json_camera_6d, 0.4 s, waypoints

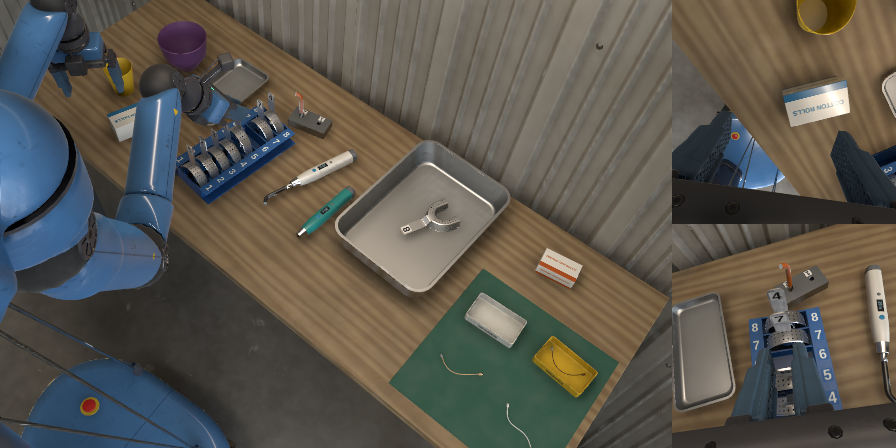R -198 -230 1334, 45 2 89, 70 62 -36, 19. L -493 -281 1350, 0 50 87, 99 -10 6, 94. Base. Camera 1145, 4 -54 -84
{"right": {"position": [-0.198, -0.230, 1.334], "rotation": [0.564, -0.784, -0.260, 0.695, 0.620, -0.363], "gripper": 0.019}, "left": {"position": [-0.493, -0.281, 1.350], "rotation": [-0.119, -0.861, 0.494, 0.993, -0.101, 0.064], "gripper": 0.094}, "base": [0.000, 0.000, 0.000]}

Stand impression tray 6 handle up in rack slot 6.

{"right": {"position": [-0.184, -0.299, 1.243], "rotation": [0.563, -0.784, -0.262, 0.695, 0.620, -0.364], "gripper": 0.000}, "left": {"position": [-0.493, -0.281, 1.349], "rotation": [-0.119, -0.862, 0.493, 0.993, -0.101, 0.063], "gripper": 0.094}, "base": [0.000, 0.000, 0.000]}
